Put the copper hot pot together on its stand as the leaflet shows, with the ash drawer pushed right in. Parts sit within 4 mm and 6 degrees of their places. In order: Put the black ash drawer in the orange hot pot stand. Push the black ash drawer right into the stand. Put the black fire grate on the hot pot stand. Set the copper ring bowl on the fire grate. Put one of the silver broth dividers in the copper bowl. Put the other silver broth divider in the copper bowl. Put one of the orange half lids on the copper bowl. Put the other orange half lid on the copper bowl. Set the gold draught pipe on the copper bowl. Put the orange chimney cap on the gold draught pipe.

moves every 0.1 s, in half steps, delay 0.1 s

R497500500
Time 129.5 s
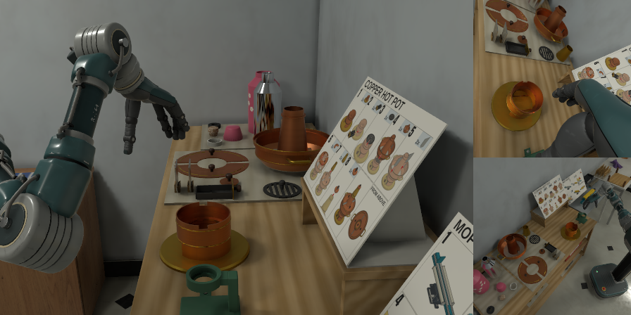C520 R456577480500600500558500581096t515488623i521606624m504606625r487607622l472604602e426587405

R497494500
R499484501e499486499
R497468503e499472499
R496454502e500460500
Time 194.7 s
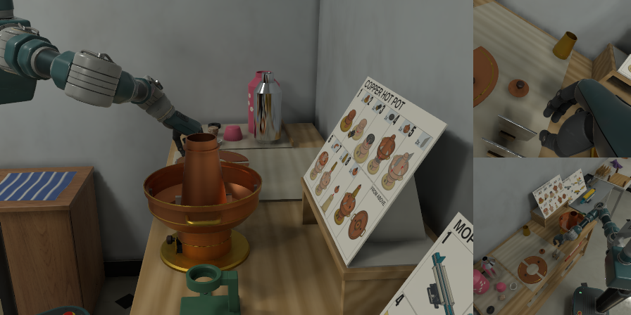C520 R462622589499599517600500505016t515531624i524562625m506562625r490540566l479539559e425550499

R488544552t499497501i500503501m500503501r500500501l500500501
R489544539e527522536
R493538523e518512525
R495534509
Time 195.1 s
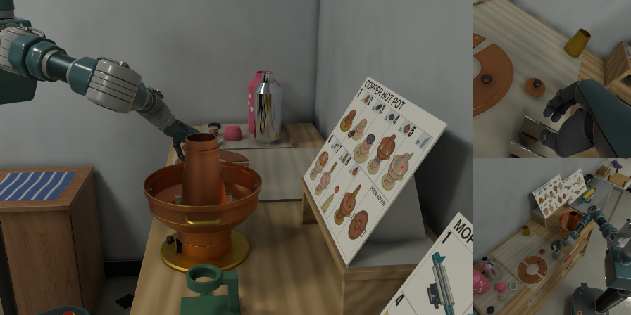C520 R460631598499599517600500506018t515531624i524563625m506563625r490540566l478539560e432556509

R497530503
R496518502
hold
R497498500
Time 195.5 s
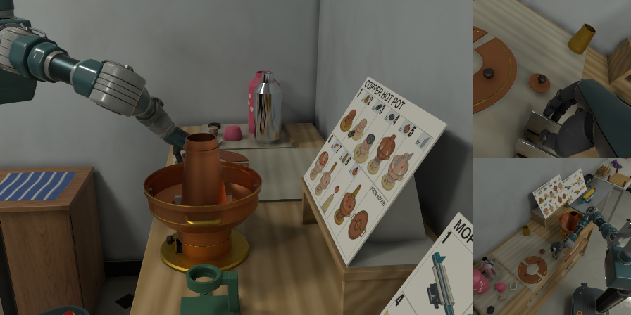C520 R460636598499599517600500505018t515530624i524563626m506563625r490540566l478539560e434558512

hold
hold
hold
R500500500
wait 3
Rt500505500i500495500m500495500
hold
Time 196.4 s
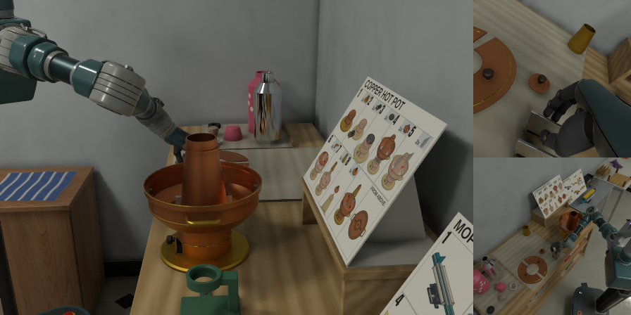C520 R460637598499599517600500505018t515530624i524563626m506563625r490540566l478539560e434558511

Rt500505500i500494500m500495500
Rt500504500i500494500m500495500
Rt500504500i500494500m500495500
Rt500504500i500494500m500495500
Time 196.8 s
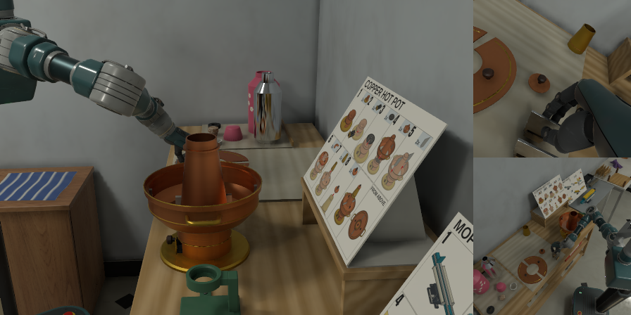C520 R460637598499599517600500505006t515536624i524557626m506557625r490540566l478539560e434558511

Rt500504500m500495500
Rt500503499i499497499m500498499
Rt501510496i498495497m500497497r500500497l500500498
Rt502517493i498492496m499494496l501500497
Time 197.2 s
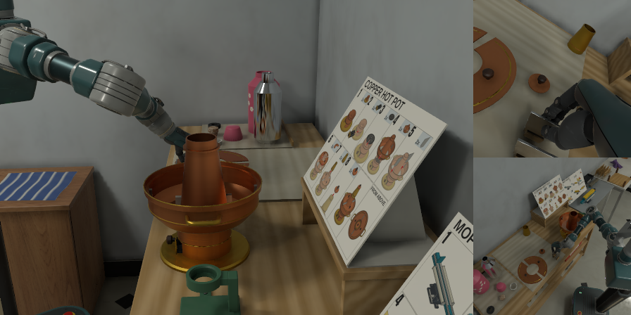C520 R460636598499599517600500505000t515538625i524553626m506553626r490540566l478539560e434558511

Rm499493496r500500497
Rt502516494i498491497r500500497l501501497e490516488
Rr500500497e482530484
Rr500500497l500500498e479536484
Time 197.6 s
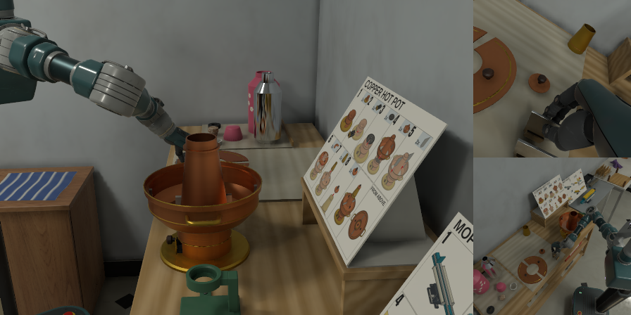C520 R460637598499599517600500506000t515540624i524553626m506553625r490540563l479539556e433559511

Ri498491496r500500497l500500498e482530487
Re483530490
Rr500501497l500501498e481530488
Re478534488
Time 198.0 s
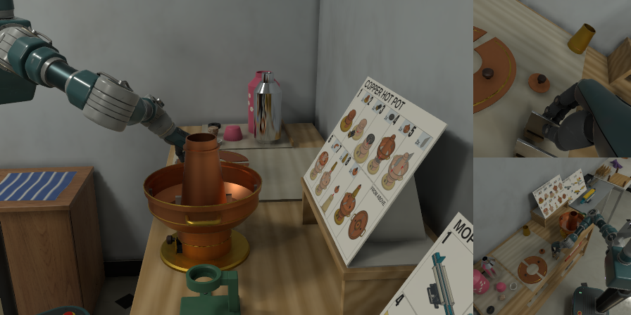C520 R460637598499599517600500505000t515540624i524552625m506553625r490540559l479540554e429566509

Re478534488
R496500502501498501500r500501499l500501498e477534490
Re476536491
R496500499500500500500e473540494
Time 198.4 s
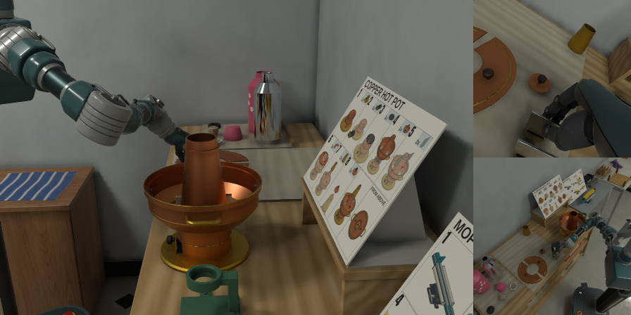C520 R460636598499598517600500506000t515540624i524552625m506553625r490541557l478541552e425573507

Rr500501499e470544497
Re467546500
Re465550503
R496500502e462554506
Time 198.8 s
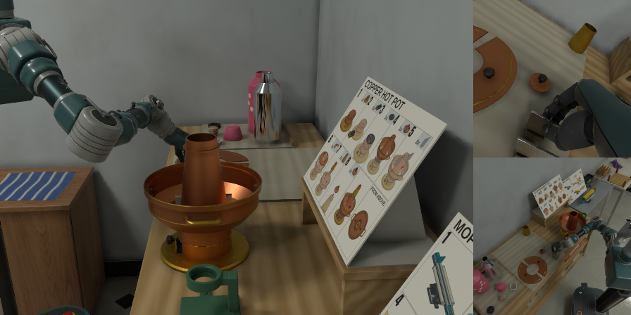C520 R460636598499598518600500506000t515540624i524552625m506553625r490542556l478542551e419583507

Re458558510
Re454562515
Re450564519
Re446564527
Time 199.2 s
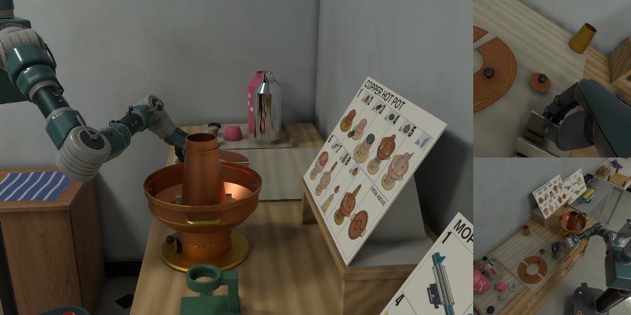C520 R460636598499598518600500506000t515540624i524552625m506553625r490542556l478542551e410595509

R494502500499500501500e445564534
Re442564540
Re441562547
Re440560554
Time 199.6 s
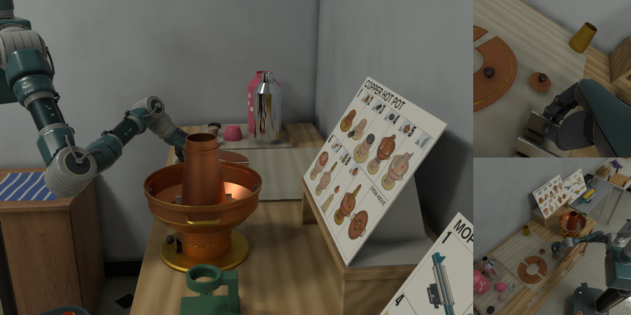C520 R460636598499598518600500506000t515540624i524553626m506553625r490542556l478542551e399608516

Re439556561
R493502502e441550568
R493504502500498500500e443544572
Re444540579
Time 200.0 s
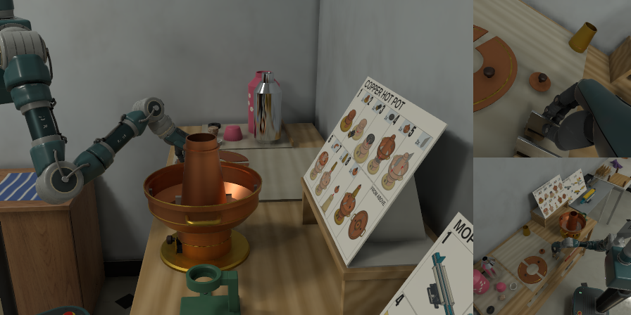C520 R461636598499598518600500506000t515540624i524553626m506553625r490542556l478542551e387620529

R493498502i497489496r499501500e454532577
R494478503e484516553
R496454502
R500426497500504500500
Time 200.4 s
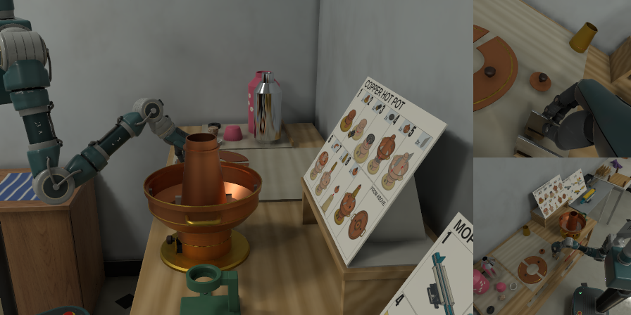C520 R461635598499598517600500506000t515541624i525554626m506554625r490543556l478542551e379626543

R506416487500510500500
R517418475500520500500
R525422463499530499500
R525428458499538499500
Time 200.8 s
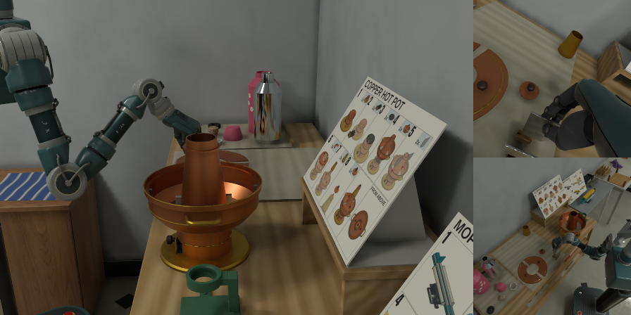C520 R462620595500598518600500499000t515541624i525553626m506554625r489543556l478542551e388625547

R523434454499540499500
R522438452499540499500
R523440451500538497500e540484548
R518450457500532497500e513494614
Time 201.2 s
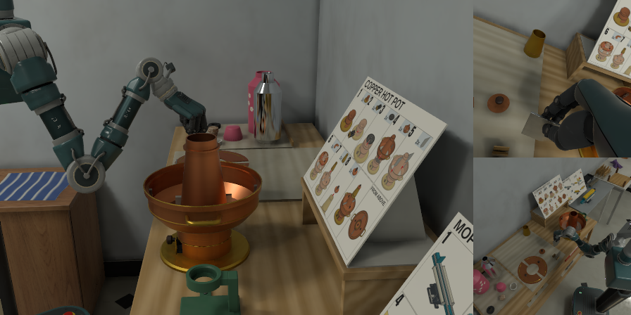C520 R468606585506598516596499471000t515541624i525553626m506554625r489543556l478542551e399621552

R510462466500528500500e502492632
R506466467499526501500e509482609
R509460454497530500500e521472584
R509454443497536500500e532464572
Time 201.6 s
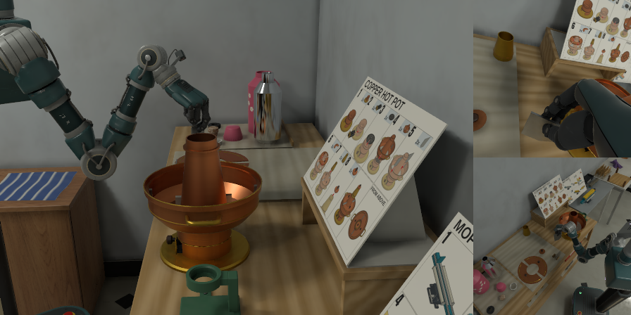C520 R472597577510598516587499451000t515541624i525553626m506554625r489543556l478542551e402619574

R503452438497540500500e535462559
R497454435496540499500t502514494i496489495e536464544
R488460433496538499500e534468528
R481464432496538499500e532472518
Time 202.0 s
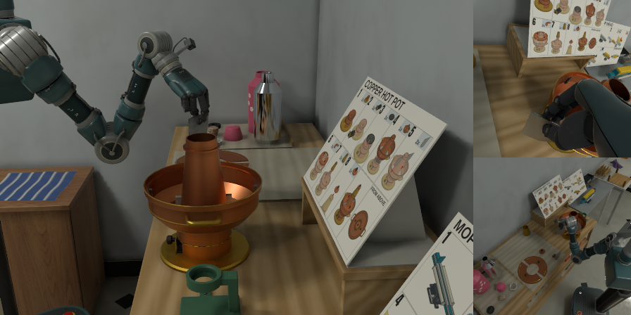C520 R473588564514598512571499429000t515540624i524552626m506554625r489543556l478542551e409611586

R473470429497540500500e526476510
R466476431497540500500e520482505
R459486433496540499500e509486514
R454496434496540499500e503494511
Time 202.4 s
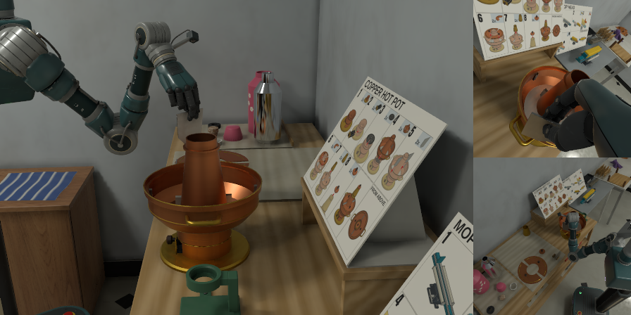C520 R468582549516598507548498412000t514540623i523552625m506554625r489543556l478542551e414606589

R453504436497540500500e500498503
R453512433497540500500e497504492
R454524423497534500500e494508492
R458534416497528500500e492514482
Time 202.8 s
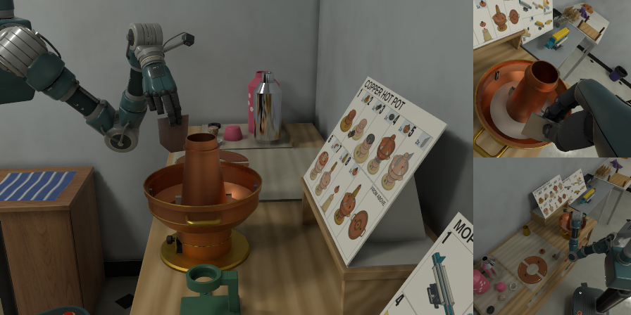C520 R459583535518598500521497402000t514540623i523552625m506554625r489543556l478542551e414605590

R472544412499516501500
R486550417
R497550441
R500542470499500499500
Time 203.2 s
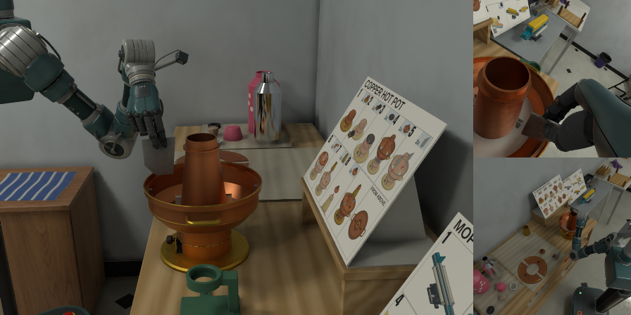C520 R454592517517599498508496400000t514540623i523552625m506554625r489543556l478542551e413609584

R500524492
hold
hold
hold
